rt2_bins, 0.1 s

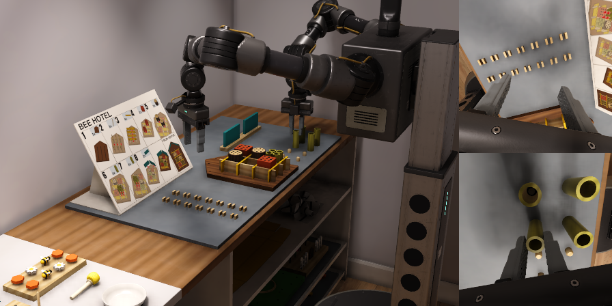R 427 -238 827, 0 0 -100, -99 -13 0, 23. L 510 361 959, 0 0 -100, 87 -50 0, 68. Base. Camera -487 1998 1681, 44 -82 -36, -88 -47 0

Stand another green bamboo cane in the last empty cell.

0 129 136 138 128 128 132 215 128 128 128 128 128 128 98 128 128 128
